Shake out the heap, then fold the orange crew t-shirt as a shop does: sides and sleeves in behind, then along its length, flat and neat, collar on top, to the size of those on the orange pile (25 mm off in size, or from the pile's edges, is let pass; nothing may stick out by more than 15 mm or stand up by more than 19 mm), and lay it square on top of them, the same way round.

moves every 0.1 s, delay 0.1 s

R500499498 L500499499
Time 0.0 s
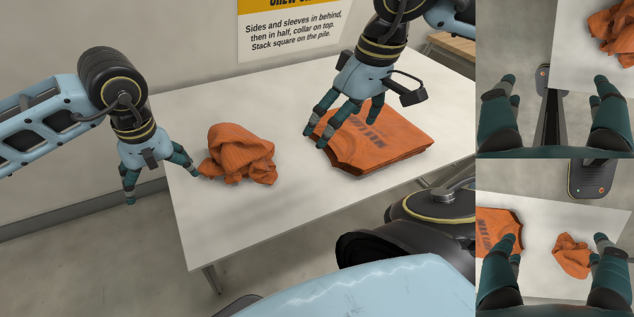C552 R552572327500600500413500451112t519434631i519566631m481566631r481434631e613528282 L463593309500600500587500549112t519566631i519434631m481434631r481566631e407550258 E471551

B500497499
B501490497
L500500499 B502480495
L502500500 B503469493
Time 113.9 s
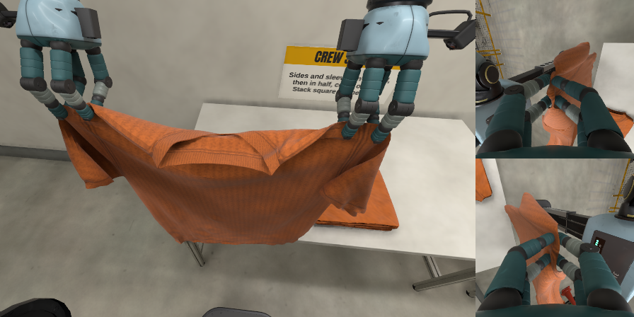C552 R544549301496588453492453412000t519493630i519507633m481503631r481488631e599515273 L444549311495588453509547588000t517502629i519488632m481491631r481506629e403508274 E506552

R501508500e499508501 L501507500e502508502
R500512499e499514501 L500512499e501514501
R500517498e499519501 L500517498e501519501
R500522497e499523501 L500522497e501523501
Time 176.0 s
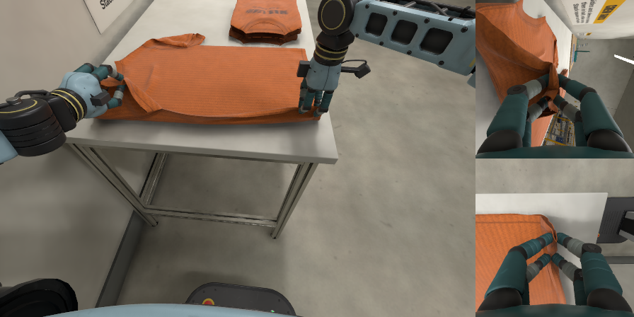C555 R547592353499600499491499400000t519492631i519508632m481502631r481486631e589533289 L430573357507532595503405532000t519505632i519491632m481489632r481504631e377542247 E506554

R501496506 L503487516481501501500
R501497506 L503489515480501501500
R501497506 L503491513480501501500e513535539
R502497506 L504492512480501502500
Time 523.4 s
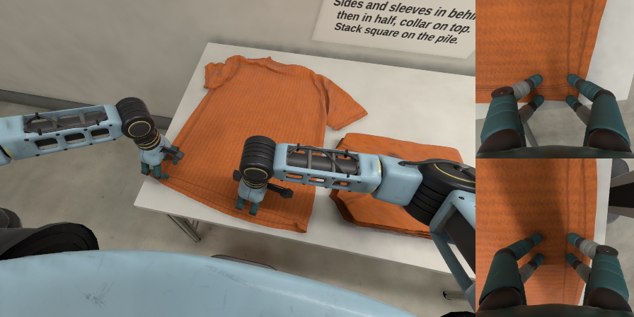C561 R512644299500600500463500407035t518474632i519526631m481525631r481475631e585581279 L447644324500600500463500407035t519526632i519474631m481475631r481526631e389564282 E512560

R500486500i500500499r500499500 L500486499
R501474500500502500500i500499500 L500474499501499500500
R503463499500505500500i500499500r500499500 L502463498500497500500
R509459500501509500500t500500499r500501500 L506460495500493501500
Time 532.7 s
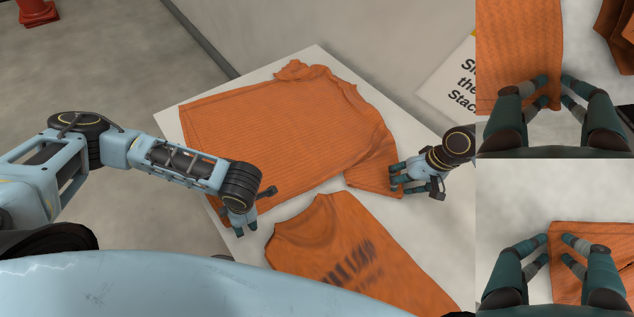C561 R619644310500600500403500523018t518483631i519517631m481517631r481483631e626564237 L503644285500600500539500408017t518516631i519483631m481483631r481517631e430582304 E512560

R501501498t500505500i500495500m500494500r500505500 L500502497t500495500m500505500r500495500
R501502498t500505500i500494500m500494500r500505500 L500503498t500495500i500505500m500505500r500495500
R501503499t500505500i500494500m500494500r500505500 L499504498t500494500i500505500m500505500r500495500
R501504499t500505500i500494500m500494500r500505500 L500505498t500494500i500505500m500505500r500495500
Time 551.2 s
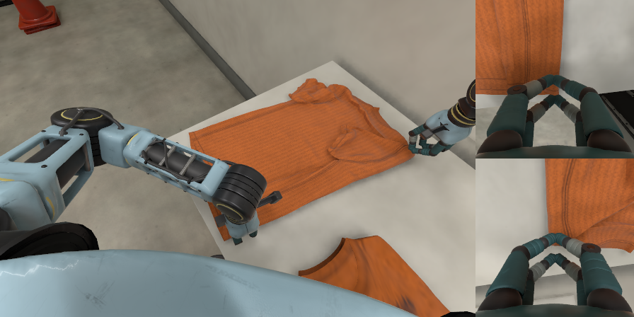C561 R633630333504600505461497592000t519496630i519506631m481506630r481496630e619566254 L503632277500600500539500408000t518503630i519493631m481495631r481505631e432580305 E512560

R497539499 L499533499
R498532499 L498527499
R499520498501499500500t500521488 L498517499
R499510498 L498509499
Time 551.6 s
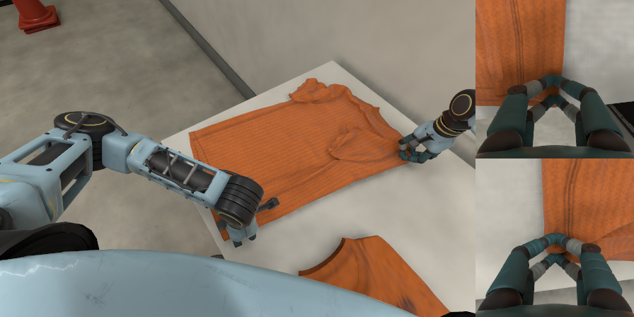C561 R632641333504600505461497592000t519496630i519506631m481506630r481496630e617570256 L503642277500600500538500408000t518503630i519493631m481495631r481505631e431582304 E512560

L499504499
hold
R499501500
hold
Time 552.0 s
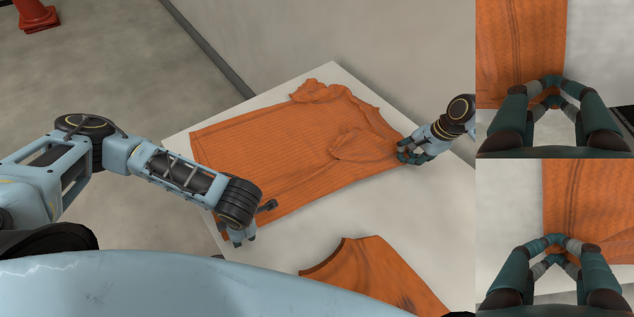C561 R632643333504600506460496592000t519497630i519506631m481506630r481496630e617571256 L503643277501600501538500408000t518503630i519493631m481495631r481505631e431583304 E512560

hold
hold
R499486499500501499500 L499487499499499501500
R497472498 L501475500
R489466495 L510469504
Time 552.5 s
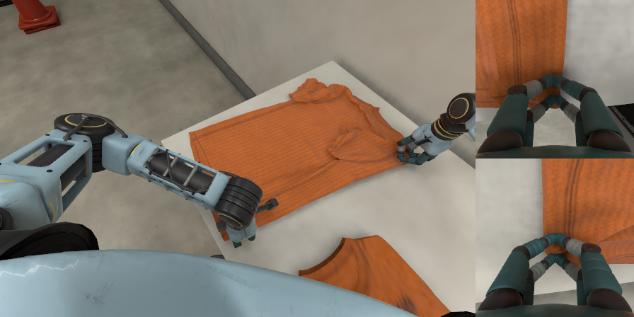C561 R632641333504600506461496592000t519496631i519506631m481506630r481496630e617571256 L503642277500600500539500408000t518503630i519493631m481495631r481505631e431583304 E512560

R478470489499500500500 L520473508
R467481485496500502500 L532483512
R460490483494500504500 L539492515
R461497484494500505500t500520488e502498497 L538498515
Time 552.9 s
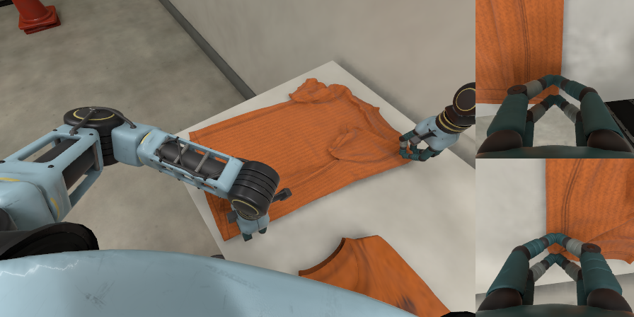C561 R625632330504600504461498592000t519497631i519506631m481506630r481496630e620568252 L510634280499600500539500408000t518503630i519493631m481495631r481505631e437581306 E512560

R466501486 L532501512
R477501490 L520501507
hold
hold
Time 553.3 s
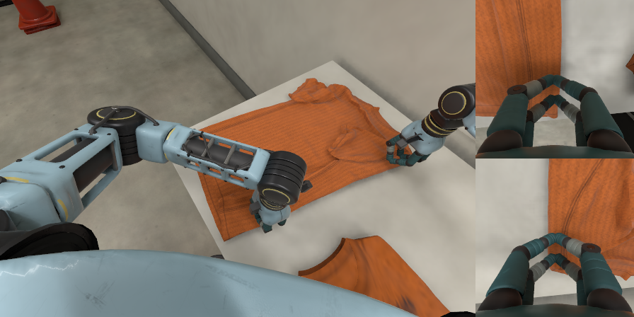C561 R615633326501600500461500592000t519496631i519506631m481506630r481496630e621567250 L520634284499600499539500408000t518503630i519493631m481495631r481505631e447581306 E512560

hold
hold
R499499499
R499505498 L499506499
R500517497 L499518498e500503498
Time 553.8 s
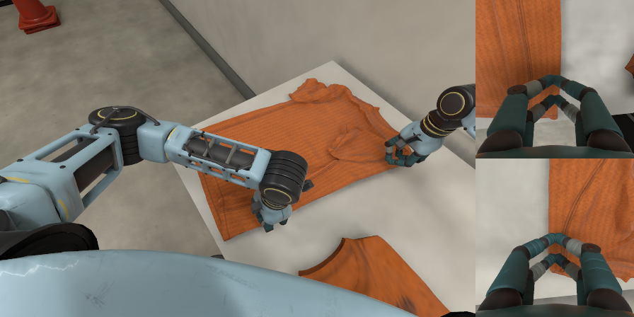C561 R615633325500600500461500592000t519496631i519506631m481506630r481496630e621567249 L520634284500600500539500408000t518503630i519493631m481495631r481505631e447581306 E512560

R500527497 L499526498
R500530498 L499527498
R500524498 L499521499
R499515499t500521488 L499513499
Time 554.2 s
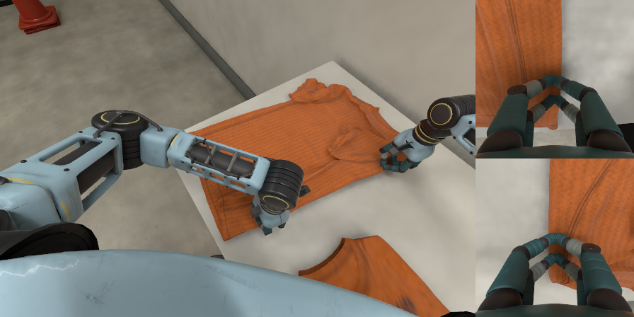C561 R615641325500600500461500592000t519496631i519506631m481506630r481496630e620570250 L520642284499600500539500408000t518503630i519493631m481495631r481505631e447583305 E512560

hold
L499503499
R499493499 L499494500
R499477499 L499480500
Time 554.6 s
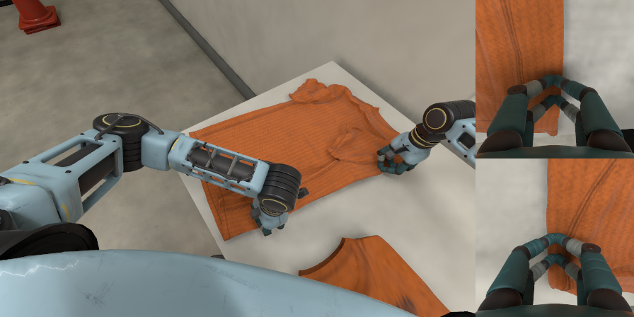C561 R615643325500600500461500592000t519496631i519506631m481506630r481496630e620571250 L521644284500600500539500408000t518503630i519493631m481495631r481505631e448584305 E512560

R494466497 L504470502
R483465493 L514469506
R471474488 L526477511
R461485485 L536487516
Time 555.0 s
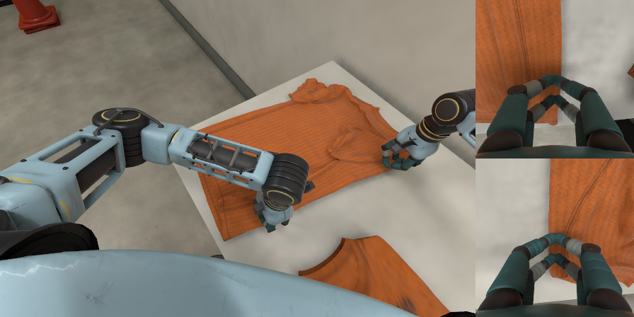C561 R612634324500600500461500592000t519497631i519506631m481506630r481496630e621568248 L523635285500600500539500408000t518503630i519493631m481495631r481505631e449582306 E512560

R459494484 L539495517
R462499486t500520488 L535499516e531492498
R471501489 L525501512501500499500
hold
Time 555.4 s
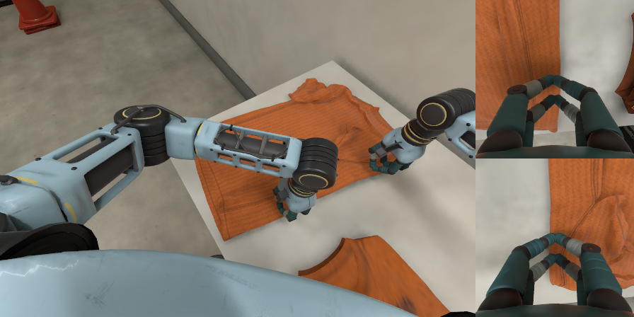C561 R600632319500600500461500592000t519496631i519506631m481506630r481496630e622568246 L535634291499600499539500408000t518503630i519493631m481495631r481505631e459579306 E512560

R492500496
hold
hold
hold
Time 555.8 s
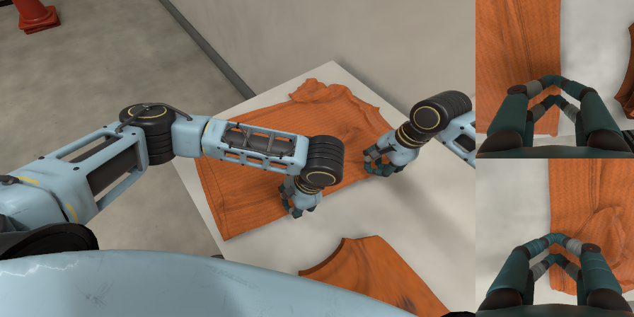C561 R597632318500600500461500592000t519496631i519506631m481506630r481496630e622568246 L538634292500600500539500408000t518503630i519493631m481495631r481505631e462578306 E512560

R497513499 L501511499
R496526499 L503522499
R495533499 L503528499
R497529499 L501525499
R498519499 L499517499
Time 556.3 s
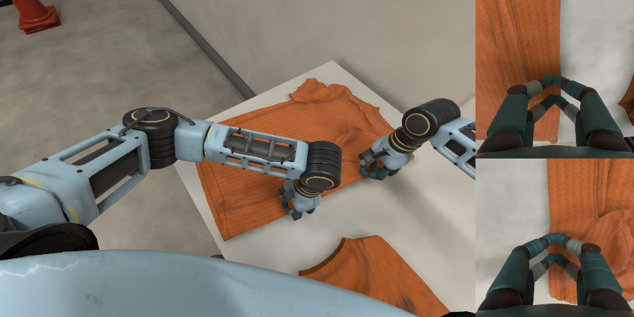C561 R596639318500600499461501592000t519496631i519506631m481506630r481496630e621571247 L538639292500600500539500408000t518503630i519493631m481495631r481505631e463580304 E512560

R499511499 L498509499
L499504499
R499500499 L499499500
R499486499e503492500 L499487500
